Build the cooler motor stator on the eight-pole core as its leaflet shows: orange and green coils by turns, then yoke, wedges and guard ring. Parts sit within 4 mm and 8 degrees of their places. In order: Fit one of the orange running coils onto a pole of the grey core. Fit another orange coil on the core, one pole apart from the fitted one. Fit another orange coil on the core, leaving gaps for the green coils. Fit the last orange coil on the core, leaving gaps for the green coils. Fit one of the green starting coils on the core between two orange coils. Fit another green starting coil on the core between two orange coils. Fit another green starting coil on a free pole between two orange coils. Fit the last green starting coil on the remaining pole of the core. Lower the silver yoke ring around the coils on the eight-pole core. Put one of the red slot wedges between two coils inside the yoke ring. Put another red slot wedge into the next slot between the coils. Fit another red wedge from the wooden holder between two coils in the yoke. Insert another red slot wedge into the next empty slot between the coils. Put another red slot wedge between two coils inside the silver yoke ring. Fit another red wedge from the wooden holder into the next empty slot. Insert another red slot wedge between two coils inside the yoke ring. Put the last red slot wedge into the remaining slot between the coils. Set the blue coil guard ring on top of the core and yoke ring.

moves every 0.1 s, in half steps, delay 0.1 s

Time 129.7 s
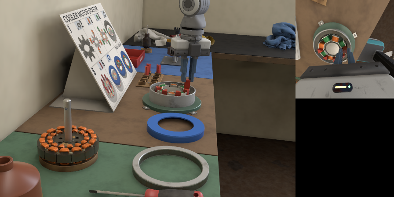C520 R532580509500600500597500524014e579450474

R500524500500500500510
R500512500500500500507
hold
hold
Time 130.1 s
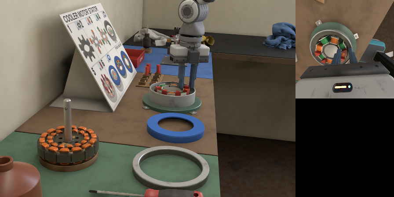C520 R532583509500600500597500524022e578451475

hold
hold
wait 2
R500490500
R499478502500500500508
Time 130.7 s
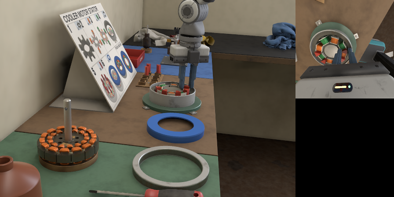C520 R532583508500600500597500524021e578451475

R494464511
R490460522500496500500
R483472536500482500500
R476490548500468500500
